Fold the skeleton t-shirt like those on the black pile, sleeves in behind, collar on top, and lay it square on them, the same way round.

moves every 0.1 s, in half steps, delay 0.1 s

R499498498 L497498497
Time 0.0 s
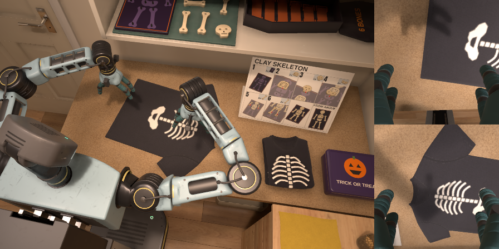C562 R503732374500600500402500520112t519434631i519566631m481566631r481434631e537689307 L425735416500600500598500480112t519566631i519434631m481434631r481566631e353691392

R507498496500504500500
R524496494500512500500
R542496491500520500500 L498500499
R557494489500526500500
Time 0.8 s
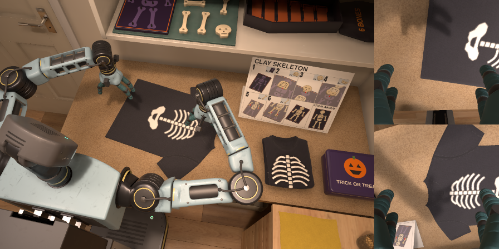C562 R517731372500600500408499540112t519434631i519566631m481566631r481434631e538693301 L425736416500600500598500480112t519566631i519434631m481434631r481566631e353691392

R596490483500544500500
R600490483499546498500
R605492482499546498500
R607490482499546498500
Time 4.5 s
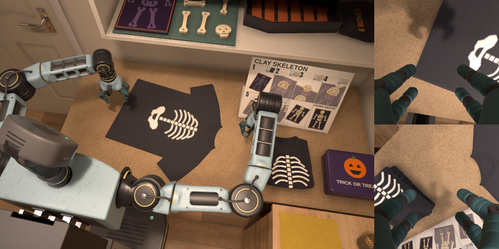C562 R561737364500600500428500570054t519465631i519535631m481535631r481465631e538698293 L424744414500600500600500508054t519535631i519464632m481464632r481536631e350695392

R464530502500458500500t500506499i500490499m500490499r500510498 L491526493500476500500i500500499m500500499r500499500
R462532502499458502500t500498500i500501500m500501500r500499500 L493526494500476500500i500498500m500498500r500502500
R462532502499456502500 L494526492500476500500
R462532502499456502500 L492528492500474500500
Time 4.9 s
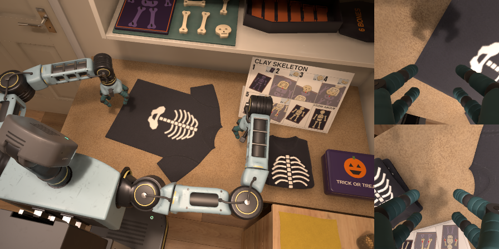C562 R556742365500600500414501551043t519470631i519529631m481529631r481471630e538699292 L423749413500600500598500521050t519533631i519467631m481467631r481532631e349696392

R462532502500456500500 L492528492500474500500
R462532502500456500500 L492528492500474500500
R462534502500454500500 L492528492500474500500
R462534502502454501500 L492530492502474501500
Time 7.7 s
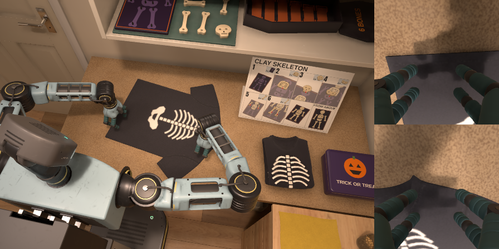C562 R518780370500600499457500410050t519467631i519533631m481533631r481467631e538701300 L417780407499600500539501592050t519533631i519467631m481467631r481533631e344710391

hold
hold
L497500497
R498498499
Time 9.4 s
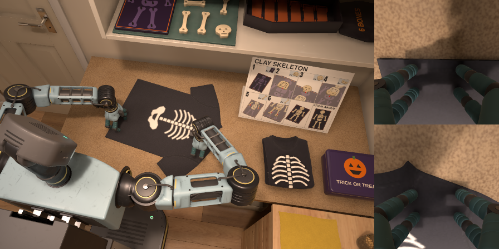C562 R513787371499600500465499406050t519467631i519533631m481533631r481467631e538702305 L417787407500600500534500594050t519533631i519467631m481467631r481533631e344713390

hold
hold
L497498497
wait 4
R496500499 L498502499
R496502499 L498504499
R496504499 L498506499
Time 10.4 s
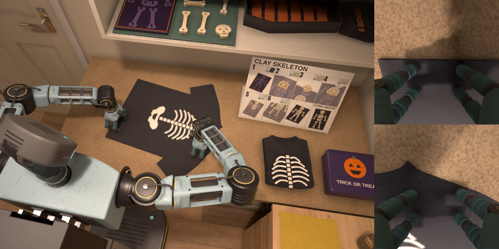C562 R513787371499600500465500406050t519467631i519533631m481533631r481467631e538702305 L417786406500600500534500594050t519533631i519467631m481467631r481533631e344713390

R499504498 L497506497
R499504498 L497506497
R499504498 L497506497
R498504499
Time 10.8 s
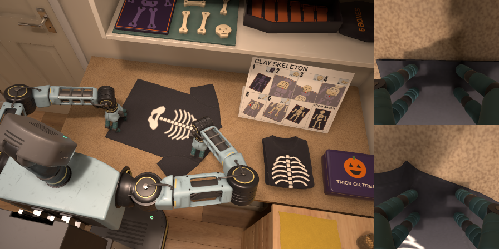C562 R513787371499600500465499406050t519467631i519533631m481533631r481467631e538702306 L417787407500600500534500594050t519533631i519467631m481467631r481533631e344714390

L498506499t500499500
hold
hold
Lt500499499
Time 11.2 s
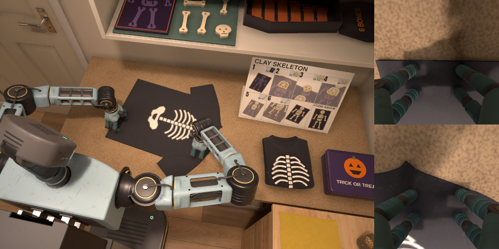C562 R513788371499600500465500406050t519467631i519533631m481533631r481467631e538702306 L417787407500600500535500594050t519533631i519467631m481467631r481533631e344714390

hold
Rt500500501
Rm500501501
hold
Lt500500501
Rt500505500i500495500m500495500r500505500 Lt500496501i500505500m500505500r500495500
hold
Rt500505500m500495500r500505500 L497504497t500495500
Rt500506500i500495500m500494500r500505500 L497504497t500495500i500505500m500505500r500495500
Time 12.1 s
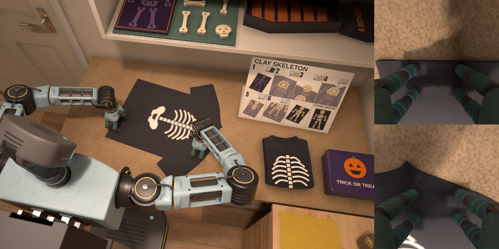C562 R513788372500600500465500406046t519468631i519530631m481532631r481469631e538702306 L417787407500600500534500594048t519532631i519468631m481468631r481531631e344714390

Ri500495500r500505500 Lt500495500i500505500m500505500r500495500
Rt500506499m500494499r500505500 Lt500495500i500505500m500505500r500495500
R499502498498500499500t500500499i500495500m500494499r500505500 Lt500494500i500505500m500505500r500495500
Ri500495500m500494500r500505500 Li500505500m500505500r500495500
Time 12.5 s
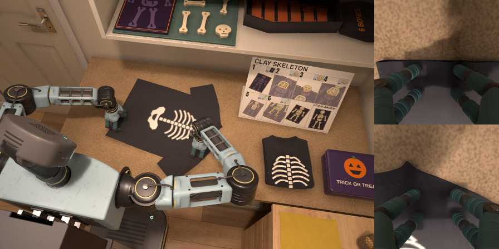C562 R513787372500600500465500406038t519471631i519525631m481528631r481474631e538702306 L417787407500600500535500594042t519529632i519471631m481472631r481528631e344714390

R499502498m500495500r500505500 Lt500494500i500505500m500505500r500495500
R499504498i500495500m500495500r500506500 Lt500499500i500505500m500506500r500495500
Ri500495500m500495500 Li500506500m500506500r500494500
Ri500495500m500495500r500501500 Li500506500m500506500r500494500
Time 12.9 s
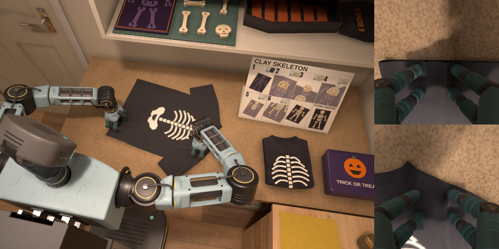C562 R513787372500600500465500406034t519471631i519521631m481523631r481475632e538702306 L417787407500600500535500594036t519527632i519475631m481476632r481524631e344714390

R499504498i500495500m500495500 Lt500499499i500506499m500506499r500494499
R499502498i500495500m500494500 Li500506499m500507499r500493499
Ri500495500m500494500 Li500506499m500507499
R498504499i500494500m500494500 Li500505500r500498499
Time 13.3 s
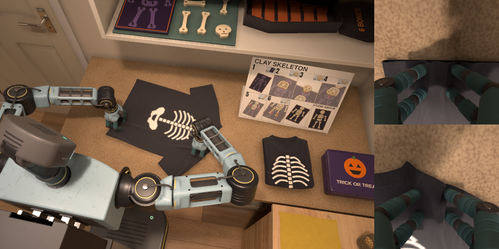C562 R513787371500600500465500406030t519471631i519517631m481519631r481474632e538702306 L417787406500600500535500594031t519527631i519480631m481479632r481522632e344714390

Ri500494499m500494499 Li500504500m500506499
Ri500493499m500493499 Li500504500m500506499
Li500505500m500505500r500499500
R500502500i500494500m500494500 Li500505500m500505500r500499500
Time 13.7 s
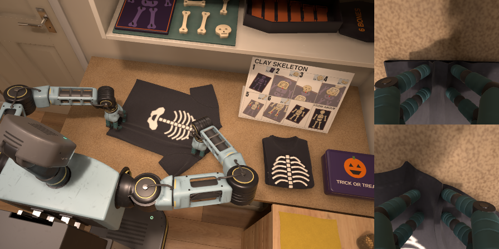C562 R513787371500600500465500406026t519471631i519513632m481513631r481474632e538702306 L417787406500600500534500594026t519527631i519484631m481485631r481522631e344714390

Ri500495500m500495500 Li500505500m500504500
R499504498i500494500m500495500 Li500505500m500505500
Ri500493499m500494499 Li500506500m500505500r500499500
R500504500i500498499m500494500 Li500506500m500505500
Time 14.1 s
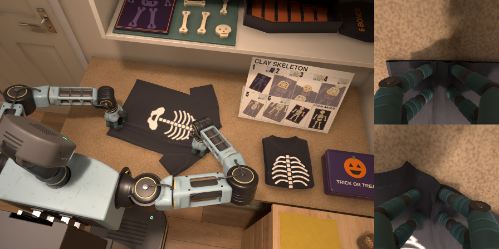C562 R513787371500600500465499406023t519471631i519510632m481508631r481474632e538702306 L417787406500600500534500594023t519527631i519488631m481489631r481522631e344714390

Rm500495500 Li500506499m500505500
Ri500496498m500499499r500503499 Li500501499m500505500
R500502500t500512498i500479490m500484491r500520494 Lm500505500
Rt500524492i500465477m500470477r500536483 Lm500505500
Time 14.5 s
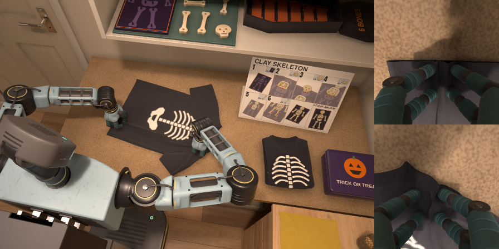C562 R513787371500600499465499406022t519471631i519509632m481503631r481474631e538702306 L417787406500600500534500594020t519526631i519491631m481495631r481522631e344714390

R499502498t500530487i500461467m500463467r500544473 Lt500489497i500518492m500516491r500482494
R498502499t500526488i500469473m500465469r500540474 Lt500477492i500533479m500531477r500466483
Lt500470486i500540468m500537465r500458472
R499502498i500469472r500540474 Li500531473m500536467r500459472
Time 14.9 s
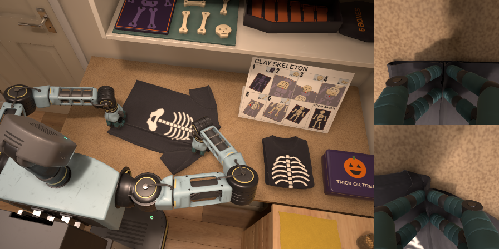C562 R513788371500600499465499406000t518479629i519496626m481498628r481482630e538702306 L417788407500600500534500594000t519518629i519502626m481500629r481517630e344714390

Ri500469472
L499504498
R498504499m500465468
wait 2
L498506499
hold
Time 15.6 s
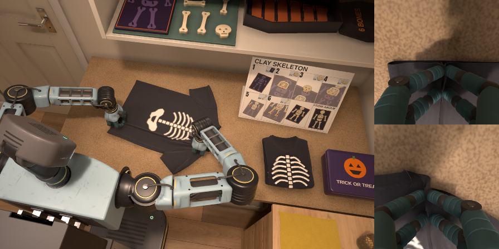C562 R513788371500600500465500406000t518479629i519495627m481497628r481482630e538702306 L417788407500600500534500594000t518518628i519502626m481501629r481516630e344714390

L499504498
hold
hold
hold
hold
L499506498
hold
L499504498
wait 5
R501502498
L499506498
hold
R498504499 L499504498
hold
hold
hold
hold
L501504498t500479491i500527479m500532473r500463477
L505504495t500492497i500505495m500509491r500481491
L510504494t500509502i500476504m500478501r500507500
L512504493t500515503i500465505m500467502r500517502
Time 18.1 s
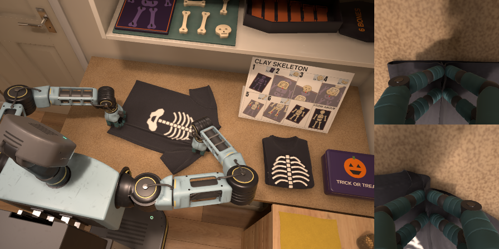C562 R513788371500600500465500406000t518479629i519495627m481497628r481482630e538702306 L417788406500600500534500594000t518518629i519502627m481500629r481516630e344714390

L512504493t500518503i500463504m500464502r500522502
L512504493t500516502i500473501m500469500r500521502
L514506494t500512500i500480499m500477498r500516500
L514506494t500509500i500487499m500485498r500512500
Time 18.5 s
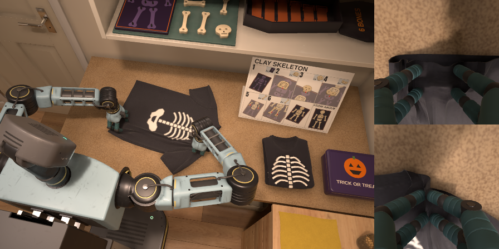C562 R513788371500600500465500406000t518479629i519495627m481497628r481482630e538702306 L419788405500600500534500594046t519532631i519469631m481468630r481531631e346714390

L514506496t500503500i500496500m500495500r500504500
Lt500492500i500513500m500514501r500488500
L505502497t500480497i500530495m500532497r500472494
Lt500471492i500542486m500545487r500458485
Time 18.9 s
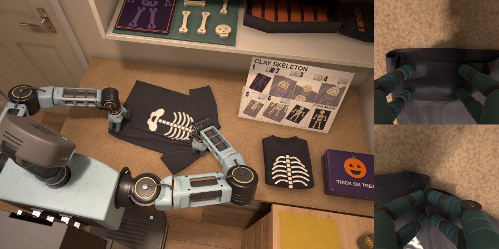C562 R513788371500600500465500406000t518479629i519495627m481497628r481482630e538702306 L421788405500600500534500594056t519535631i519463630m481458630r481536631e348715390

Lt500475492i500535486m500538487r500464485
Lt500487496i500517494m500518494r500483494
L498500499t500497502i500500503m500504501r500497502
L498502499t500500502i500496504m500499502r500501503
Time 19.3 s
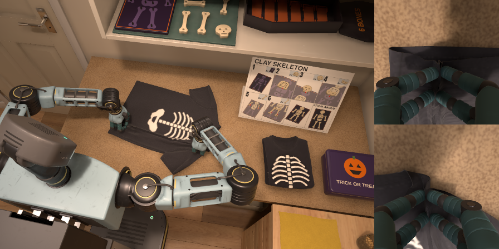C562 R513788371500600500465500406000t518479629i519495627m481497628r481482630e538702306 L421788405500600500534500594000t519512626i519495623m481490625r481506624e349715390

L498504499t500500502i500495504m500498502r500502503
L498506499t500501502i500495504m500497502r500504503
Lt500502502i500495503m500496502r500505503
L498504499m500496502r500505503
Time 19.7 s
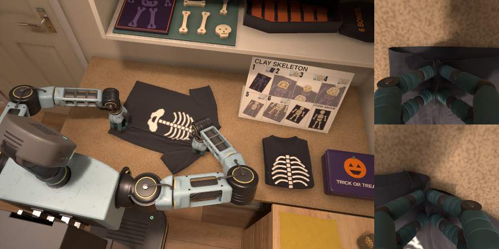C562 R513788371500600500465500406000t518479629i519495627m481497628r481482630e538702306 L421788405500600500534500594005t519511628i519490628m481488628r481509628e349715390

Lt500503502i500496502m500496502
Lr500504502
Li500496502
Lm500497502
hold
Lr500504502
hold
L498504499
L498502499
hold
hold
L498502499m500497501
Lt500502501
hold
L498502499
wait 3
L498500499
hold
hold
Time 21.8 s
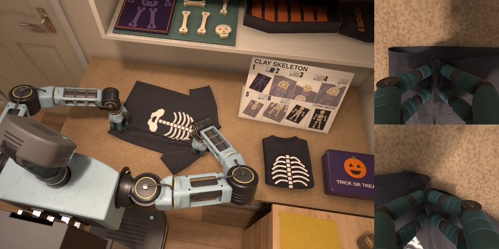C562 R513788371500600500465500406000t518479629i519495627m481497628r481482630e538702306 L421787405500600500534500594010t519513630i519487630m481485630r481512630e348715390

L498496499t500503501i500497501m500497501r500503501
L498490499t500508501i500492501m500493501r500509501
L498484499t500513501i500487501m500489501r500514501
L501482498t500513500i500487500m500489500r500514500
L501486498i500491500m500492500r500510500
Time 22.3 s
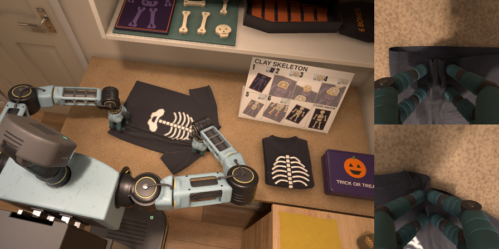C562 R513788371500600500465500406000t518479629i519495627m481497628r481482630e538702306 L421786405500600500535500594029t519523631i519478631m481477631r481522631e348714390

L498490499
L496494501
L493496502
L491498504
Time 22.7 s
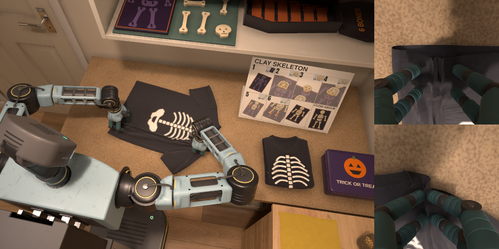C562 R513788371500600500465500406000t518479629i519495627m481497628r481482630e538702306 L421784405500600500534500594041t519529631i519472631m481472631r481529631e348713391

L486500506
L481502509
L478502511
L481504509
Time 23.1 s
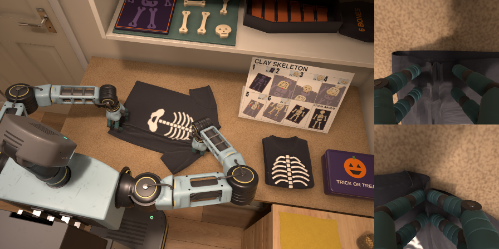C562 R513788371500600500465500406000t518479629i519495627m481497628r481482630e538702306 L419784406500600500534500594041t519529631i519472631m481471631r481529631e346713390

L483506508
L488508505
hold
L498504501
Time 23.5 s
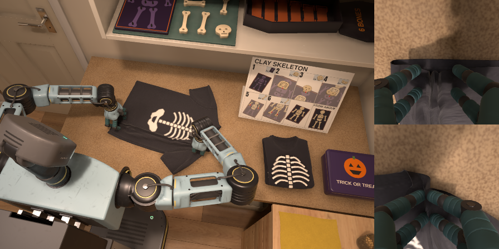C562 R513788371500600500465500406000t518479629i519495627m481497628r481482630e538702306 L417785407500600500534500594041t519529631i519472631m481471631r481529631e344713390

hold
hold
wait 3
L499506498
L499510498
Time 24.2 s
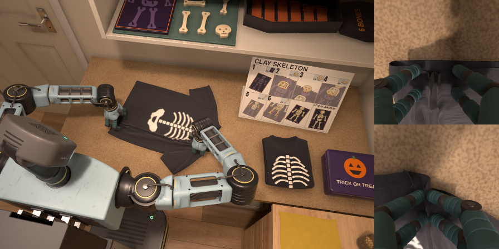C562 R513788371500600500465500406000t518479629i519495627m481497628r481482630e538702306 L417786408500600500534500594041t519529631i519472631m481471631r481529631e344713390

L501514498
L500512500
L500512500
L498510499
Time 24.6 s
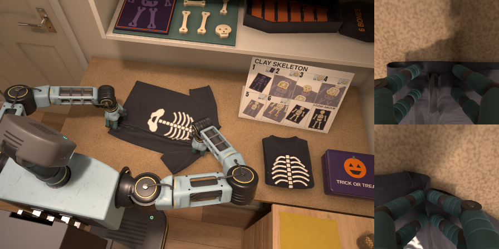C562 R513788371500600500465500406000t518479629i519495627m481497628r481482630e538702306 L417787407500600500535500594041t519529631i519471631m481471631r481529631e345714390

L498508499
L498506499
L498504499i500499500
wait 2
Lt500495500i500504500m500505500r500496500
hold
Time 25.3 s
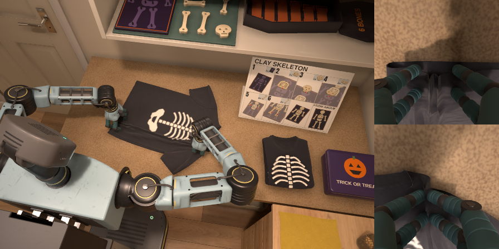C562 R513788371500600500465500406000t518479629i519495627m481497628r481482630e538702306 L417787408500600500535500594041t519529631i519471631m481471631r481528631e345714390

Lt500495500r500495500
Lt500495500i500504500m500505500
Lt500495500i500504500m500505500r500495500
Lt500495500i500504500m500505500r500500501
